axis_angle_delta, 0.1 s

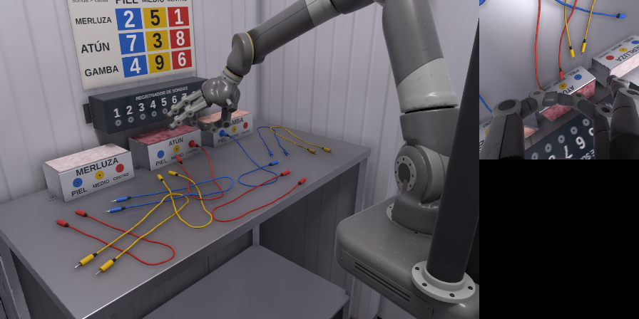R 691 162 128, 40 37 -84, 15 88 45, 0, tips 0 -12 157, 30 95 176, 0 5 156, -30 95 176. Base. Camera -266 682 475, 76 -52 -39, -58 -82 -2

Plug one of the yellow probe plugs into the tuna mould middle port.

position: 1.3 -2.3 1.2; rotation: 0.89 -0.09 0.45 11.7; thumb: 0.0 1.4 -0.9; index: 0.0 0.0 -0.1; middle: 0.0 -2.0 -1.3; ring: 0.0 0.0 0.0
base: 0.0 0.0 0.0
